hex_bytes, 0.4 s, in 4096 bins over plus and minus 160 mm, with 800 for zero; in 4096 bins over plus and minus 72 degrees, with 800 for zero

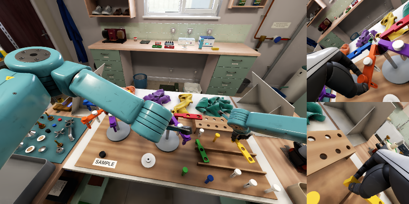R 432 531 319, 0 100 0, 99 0 16, 2, tips 15 34 124, 16 59 125, 6 44 69. L -1 374 264, 1 100 4, 13 3 -99, 10, tips 15 -28 124, 16 -63 126, 7 -44 66. Base. Head 8 41. Camera 631, 0 65 76, 100 0 0

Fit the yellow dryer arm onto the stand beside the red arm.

9996145B57FE805634FFF8008008008008008008008037D88578166D8803802821CEC7FE8408027FF7AB803801800814800800800800800
